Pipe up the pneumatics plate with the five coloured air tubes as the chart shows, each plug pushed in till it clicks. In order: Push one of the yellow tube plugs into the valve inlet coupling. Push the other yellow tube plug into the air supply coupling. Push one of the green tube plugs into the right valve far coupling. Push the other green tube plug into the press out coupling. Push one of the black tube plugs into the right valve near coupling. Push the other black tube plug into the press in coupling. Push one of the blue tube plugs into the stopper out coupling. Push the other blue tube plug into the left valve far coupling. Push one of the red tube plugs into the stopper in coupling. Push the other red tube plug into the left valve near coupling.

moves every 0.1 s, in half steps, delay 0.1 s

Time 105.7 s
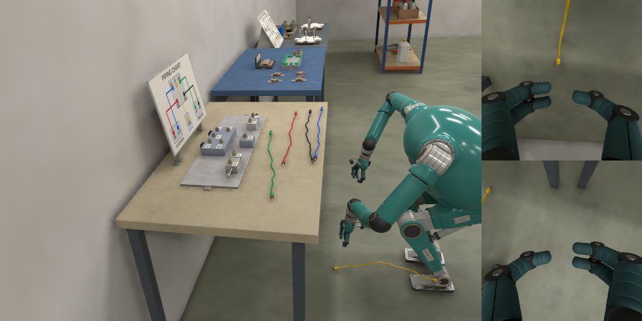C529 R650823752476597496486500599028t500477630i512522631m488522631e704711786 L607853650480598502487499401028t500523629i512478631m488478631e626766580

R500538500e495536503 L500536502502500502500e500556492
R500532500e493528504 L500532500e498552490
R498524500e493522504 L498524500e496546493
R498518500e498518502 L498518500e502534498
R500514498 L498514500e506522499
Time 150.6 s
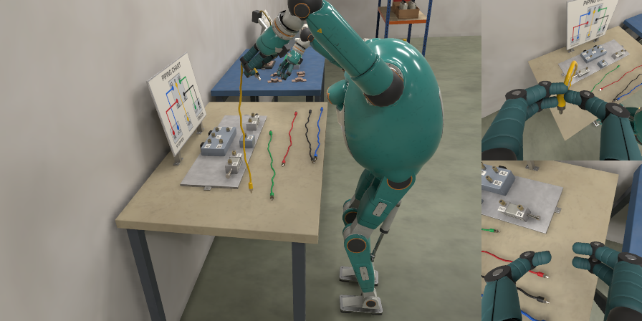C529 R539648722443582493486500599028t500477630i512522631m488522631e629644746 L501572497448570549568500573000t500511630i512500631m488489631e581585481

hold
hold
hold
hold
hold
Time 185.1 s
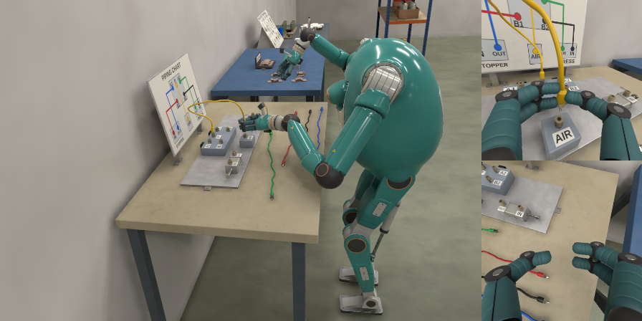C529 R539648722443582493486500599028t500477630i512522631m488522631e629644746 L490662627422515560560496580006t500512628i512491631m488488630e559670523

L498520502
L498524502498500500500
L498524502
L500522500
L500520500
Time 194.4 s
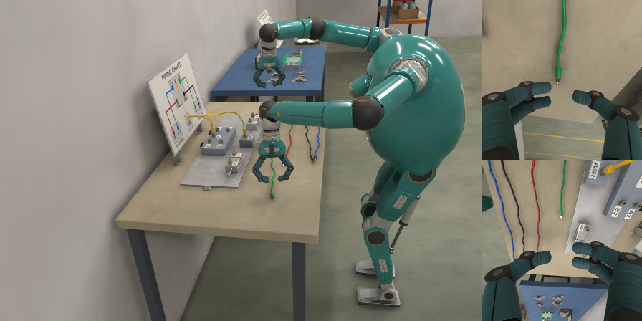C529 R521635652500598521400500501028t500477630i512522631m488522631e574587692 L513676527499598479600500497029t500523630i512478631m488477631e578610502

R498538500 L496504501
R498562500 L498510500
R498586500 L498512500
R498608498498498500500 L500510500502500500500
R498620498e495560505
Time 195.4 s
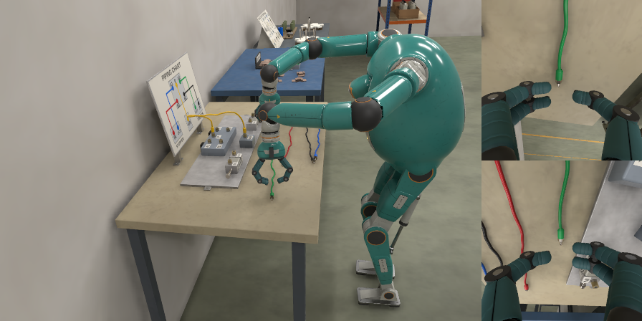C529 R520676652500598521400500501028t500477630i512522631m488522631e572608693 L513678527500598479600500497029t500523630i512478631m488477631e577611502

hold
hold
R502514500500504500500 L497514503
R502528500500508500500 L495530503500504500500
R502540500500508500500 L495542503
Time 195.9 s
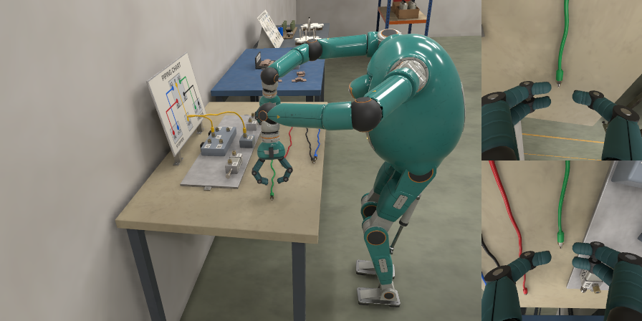C529 R520678652500598520400500502028t500477630i512522631m488522631e572610693 L513679528499598479600500497029t500523630i512478631m488477631e577611503

R502544498500508500500 L495544503500504500500
R503542497 L497540503
R502532500500502500500 L500532500
R500524500 L500526500
R500520500 L500520500
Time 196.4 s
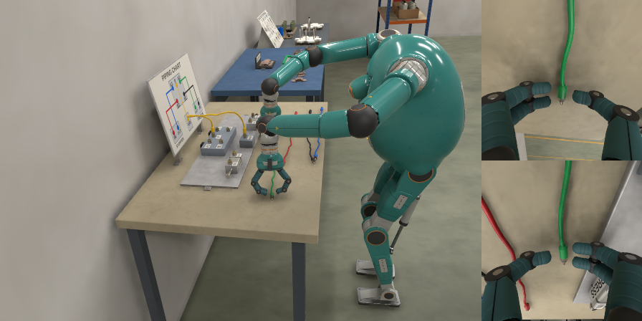C529 R521689652502598521400500508028t500477630i512522631m488522631e572617691 L512690528499598479600500494029t500523630i512478631m488477631e576617504

L500510500
R500504500
hold
Li500498503
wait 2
R499502504i500500502 L502504500
R498502509t500503500i500497501m500496500 Lt500496500i500502503m500504500
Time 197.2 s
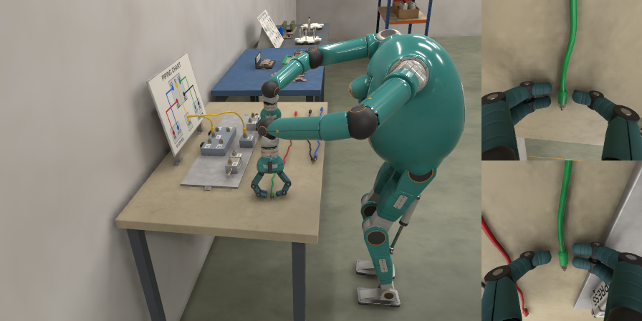C529 R521691652501598520400500508028t500477630i512522630m488522631e572618691 L511692528498598480600500494028t500523630i512479629m488477631e575618504

R498502509t500504500i500496501m500495500 Lt500495500i500503502m500505500
Rt500504500i500496501m500495500 L502504498i500504502m500505500
Rt500504500i500496501m500495500 Lt500496500i500504501m500505500
R500502500i500496501m500495500 Li500504501m500505500
Rt500503500i500496501m500495500 Lt500497500i500504502m500505500
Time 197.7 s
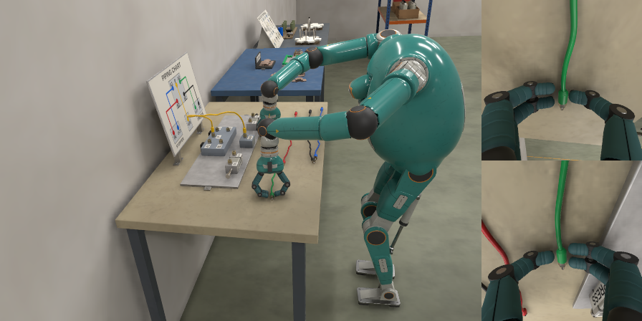C529 R520691653501598520400500508017t500482630i512516629m488516631e572618691 L511692528499598480600500494017t500518630i512483629m488483631e575618504

Rt500503500i500496501m500495500 Lt500497500i500503502m500505500
Rt500504500i500496501m500495500 Lt500496500i500503502m500505500
Rt500504500i500496501m500495500 Lt500496499i500504501m500505500
Rt500499500i500496501m500501500 L502504500t500501499i500504501m500500499
Rt500507495i500495498m500494496 Li500504501m500499499
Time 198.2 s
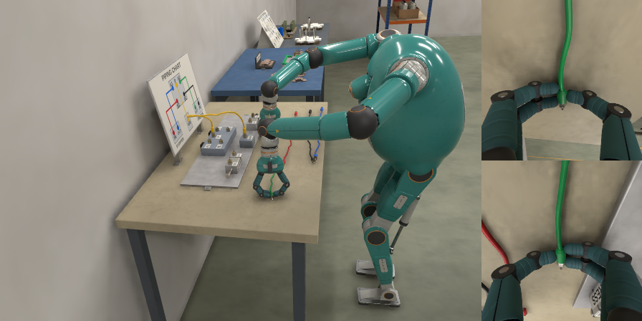C529 R520691653501598520400500508009t500485630i512511630m488511631e572618691 L511692528499598480600500494009t500514630i512488630m488489631e575618504

Rt500516488i500489493m500487491 Li500504501
Rt500522483i500485490m500482488 Li500504501
Rt500521485i500484490m500482489 Li500504501
Lt500494498i500502500m500503499
Lt500485492i500508495m500510495
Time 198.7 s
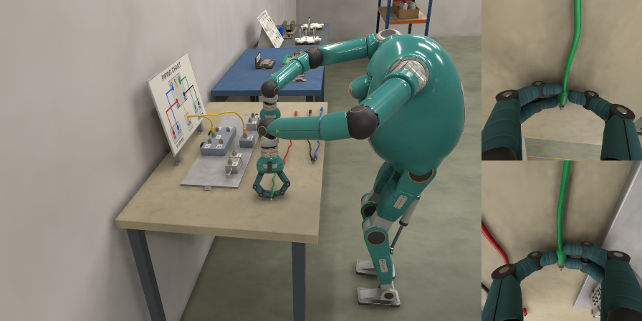C529 R520691653501598520400500508006t500487628i512510629m488511630e572618691 L511692528499598480600500494010t500517630i512492630m488488630e575618504

Rt500521485i500483490m500481488 Lt500478485i500514490m500516490
Lt500478484i500516489m500518489
hold
Li500517489
hold
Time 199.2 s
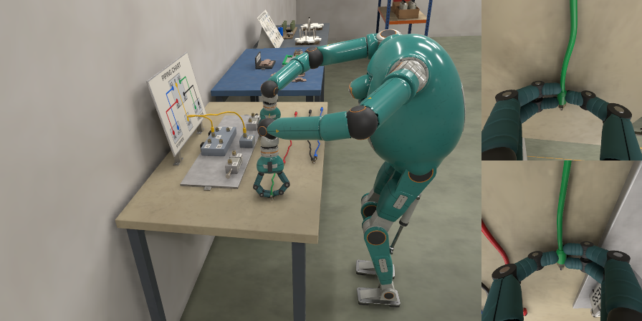C529 R520691653501598520400500508006t500487629i512510630m488511630e572618691 L511692528499598480600500494005t500513629i512492629m488489630e575618504

Lt500479485
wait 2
R500498500 L502500500
R500492500 L502494500
R500480502498502500500t500520486i500483490m500481489 L500480502500498500500
R500468502496504501500t500517489i500486492m500483491 L500466510504496501500t500482487i500516490m500517490
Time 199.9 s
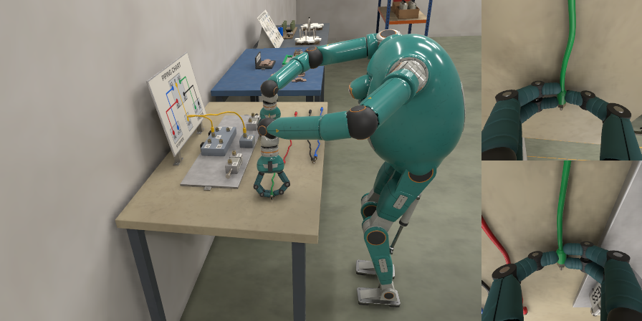C529 R520690653502598520400500508006t500487629i512510630m488511631e572618692 L512691528499598480600500494005t500512629i512491630m488488630e576617504

R499458506490510502500t500515490i500487493m500484492 L504456526511490502500t500485490i500514493m500515492
R501456512485516506500e506474544 L505452540517482502500
R502454518477522507500t500516489e512474563 L505446556525472502500i500514492
R503454520473528506500 L508444572532466505500
R503456524469532507500 L509446584534462506500
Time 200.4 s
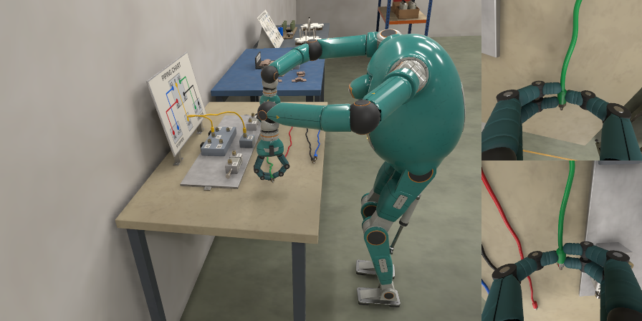C529 R521678655499600506403498523006t500487629i512510630m488510631e574612702 L512677540498600496599502512005t500513629i512492631m488489631e576613503

R503456524468532512500 L507450593537460508500e507486494
R504460526466532514500 L504456600538458512500
R504464526467534516500 L501462604536458514500
R504470528469534517500 L501470611535458519500
R502474526472532519500 L499474613534458521500
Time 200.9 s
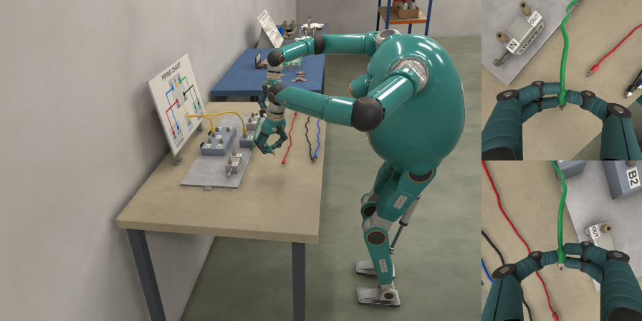C529 R521667662484596478415498553006t500487629i512510630m488510631e583611724 L513664568482595526587503550005t500513629i512492631m488489631e578611502

R502478526472532521500 L497478613532458523500
R502480528474534522500 L493482614531458526500
R502484528475534524500 L490486615527458529500
R500486527477532526500 L488488616526458531500
R500490527480532527500 L485490614524458533500t500482488i500515491m500516491
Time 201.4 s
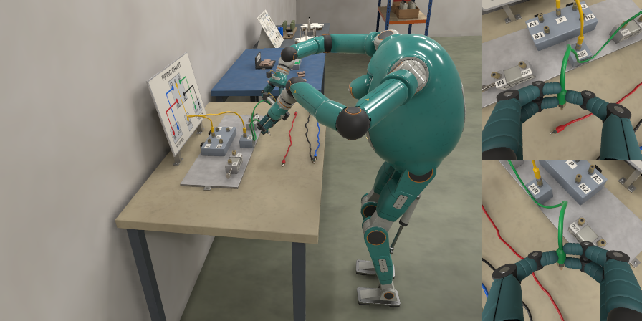C529 R521661669455582466437498578006t500487629i512510630m488510631e597614742 L510659600448578536560503580005t500513629i512492631m488489631e571620508

R501492524480532531500 L485492612521458536500e442584614
R501496524482534531500e543532527 L485494612517456537500e447580635
R499496523484534530500 L484496610515458538500t500480486i500516489m500517489
R497494523487532534500 L483498606511458540500t500479484i500518488m500519488e489582665
R501502520489532533500t500517488i500486491m500484490 L482502601507460537500t500478483i500519487m500520487e514586667
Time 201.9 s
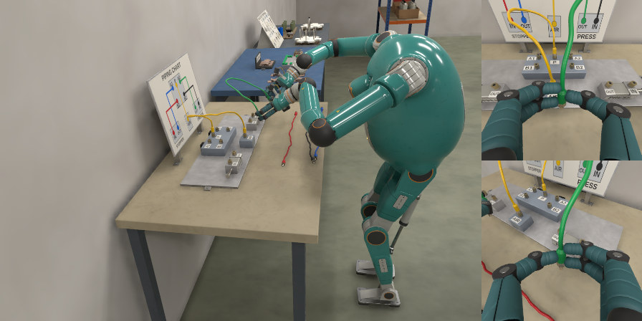C529 R520658676424559474466498594006t500487629i512510630m488510631e610623750 L505656631415549520524502597005t500513630i512492631m488489631e557641542

R498502519492534535500t500519486i500484490m500482488e527600482 L472506584505464532500e529568645
R496500519494534536500t500521484i500483489m500480487e529624465 L456508566504472526500e533546618
R496500519498534535500t500522483i500482488e533630449 L434508544501480520500e532532585
R498502519499532533500e535624437 L416512526499488513500e529524563
R499500515498528529500e532602435 L401512506499494506500e522514544
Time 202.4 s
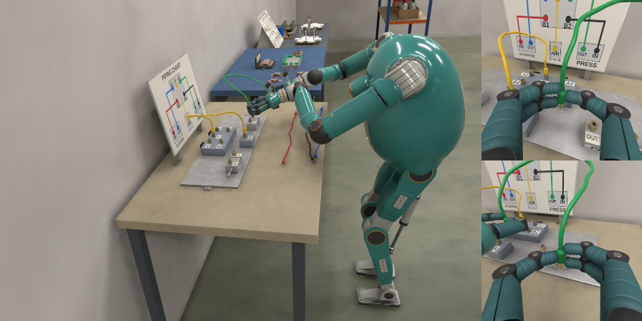C529 R519658683405530498497498600006t500487629i512510630m488510631e618651744 L493657650404526496497501600005t500513630i512492631m488489631e563657578

R498502511499522523500e527580440 L394514494e515504538
R497502507499514515500t500521484i500483489e520554454 L393514490e501486533
R499502504500508508500t500518488i500485492m500483490 L398516493
Rt500516489i500487492m500484491 L414512493
R500502500e505508493 L434510491
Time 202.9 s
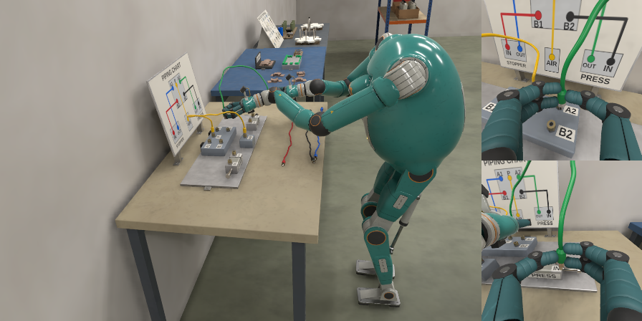C529 R518657686402516512513500599006t500487630i512510631m488510631e625669730 L464661649403525495495501600005t500513630i512492631m488489631e564653592

Re503506495 L455506492
L474502494
R500500500500500502500 Lt500479484i500518488m500519488
Lt500482487i500515490m500517490
Lt500483488i500514491m500515491
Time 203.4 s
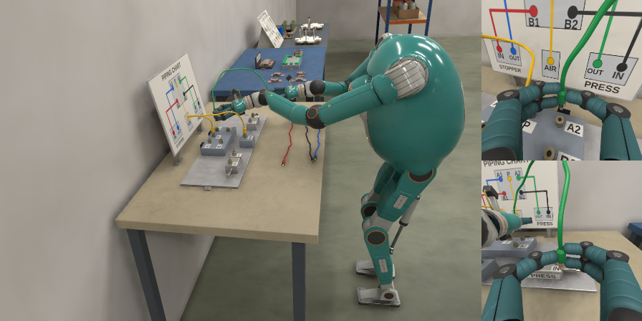C529 R518658686402515513513500599006t500487630i512510631m488510631e625670730 L458661648403525495495501600005t500513630i512492631m488489631e562649594

hold
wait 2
L500508500
L502514500498500502500
L504522499499500504500e513518505
L504528499499500506500e516520507
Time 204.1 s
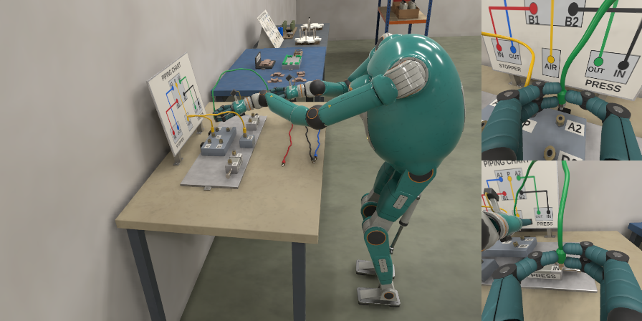C529 R518658686402515513513500599006t500487630i512510631m488510631e625670730 L458663648403524495495502600005t500513630i512492631m488489631e562649593

L502528500
R500498500 L500522498
L500520500
L500522502
L500524500
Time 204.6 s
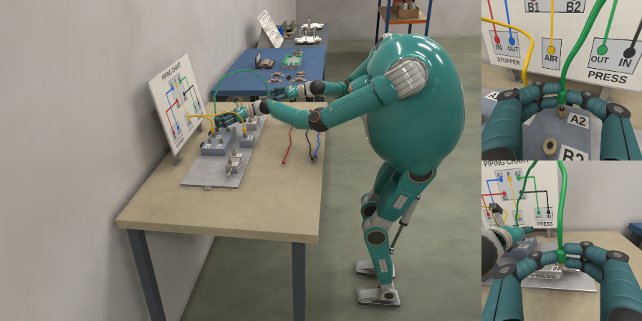C529 R518658686402515513513500599006t500487630i512510631m488510631e625670730 L459670648402521495495502600005t500513630i512492631m488489631e565652595

L500530498499500496500t500481487i500516490m500517490
L498536498t500479484i500518488m500518488
L497544497501500494500t500478483i500519487m500520487
L497540497
L497544497
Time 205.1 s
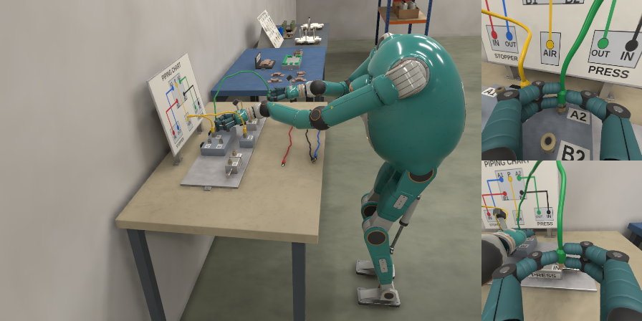C529 R519658685402515513513500599006t500487630i512510631m488510631e625670729 L459673648402521495496502600005t500512630i512492631m488488631e565651596

hold
hold
L497544497
hold
hold
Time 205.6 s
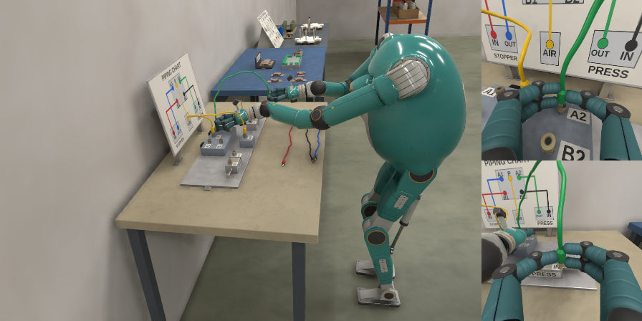C529 R519658685402515513513500599006t500487630i512510631m488510631e626670729 L459673648402521496496502600005t500512629i512492631m488488631e566652597

L497532497
L499520496499498496500
L499508496500498500500
L502498498
L502496498
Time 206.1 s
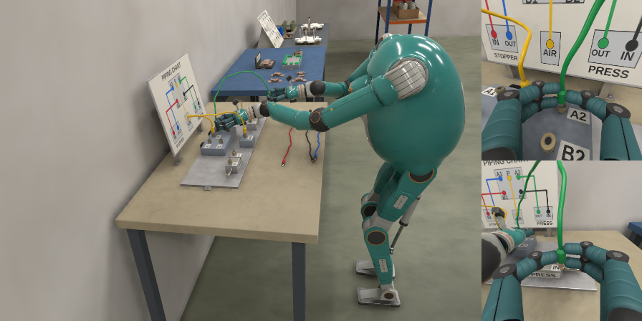C529 R519658686402515513513500599006t500487630i512510631m488510631e625671730 L459673648403522495496502600005t500512630i512492631m488489631e565653596

hold
Lt500480486i500517489m500518489
Lt500481487i500516490m500517490
Lt500479484i500518488m500519488
hold
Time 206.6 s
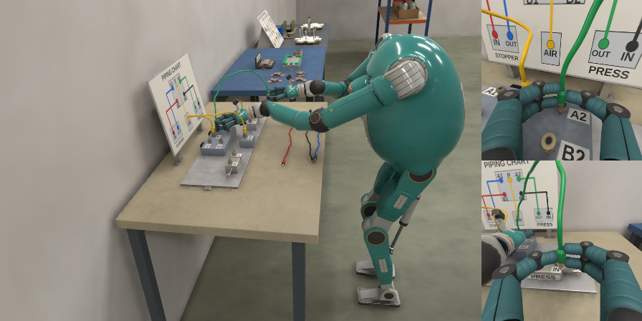C529 R518657686402515513513500599006t500487630i512510631m488510631e625670730 L459672648403522495495502600005t500512630i512492631m488489632e566653596

L500500500t500486490i500510492m500511492
Lt500500497i500496497m500498497
L500502500t500510499i500487499m500490499
Lt500511500i500486500m500488500
L502508500t500512501i500487500m500489501
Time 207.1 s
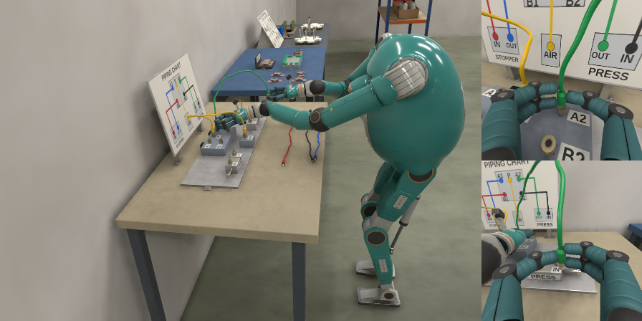C529 R518657686402515513513500599006t500487630i512510631m488510631e625670730 L458671648402521495495502600015t500517629i512485630m488485630e566653596

L502516498500500498500t500505500i500494500m500495500
L502510500t500501500i500499500m500499500
hold
L504504499
L510504500
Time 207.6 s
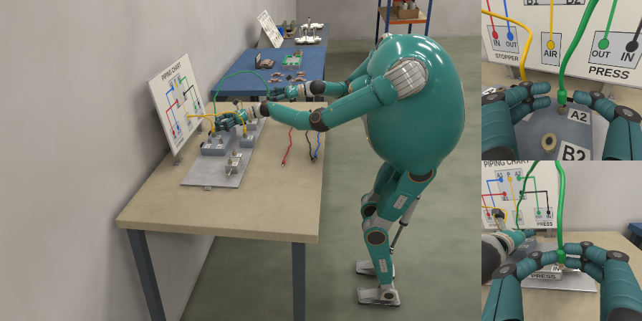C529 R518657686402515513513500599006t500487630i512510631m488510631e625670730 L459672648402521495495502600029t500524629i512478630m488478630e566653596

L527500500
L546494502
L568488501
L589482502
L601476503
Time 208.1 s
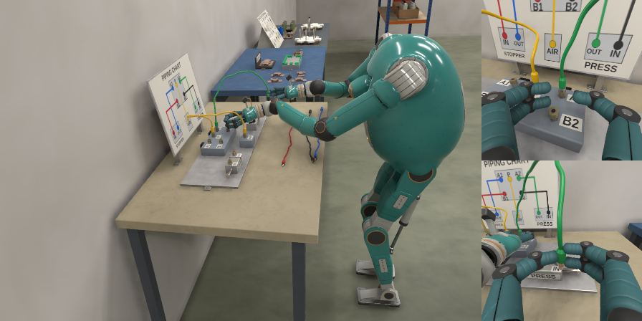C529 R518658686402515513513500599006t500487630i512510631m488510631e625670730 L471670649402522495496502600029t500524629i512478630m488478631e570661591

L605472502
L606472496500502498500
L597472486499506494500
L580474463497512488500e529532456
L564476438497520480500e516526435
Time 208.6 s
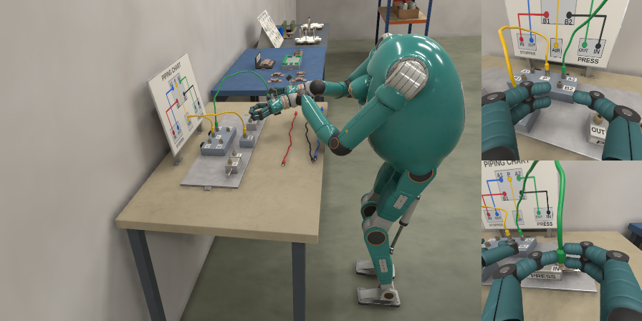C529 R518658686402515512513500599006t500487630i512510631m488510631e625670730 L499662647403525499500503600029t500524629i512478630m488478631e583675586

L546478415496528472500e505520417
L534478400495532468500e497510408
L528478399495534468500e490498410
L526480408495532470500e487490419
L519484430497524478500e488488439
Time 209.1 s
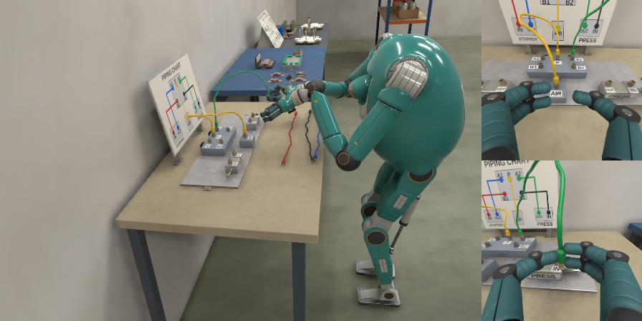C529 R518658686402515512513500599006t500487630i512510631m488510631e625670730 L511656623416549523528502596029t500524629i512478630m488478631e584679563

L512486452496516484500
L506496474498508492500
hold
R499500494502500500500 L500500498500500498500
R496502484502498500500e497514480
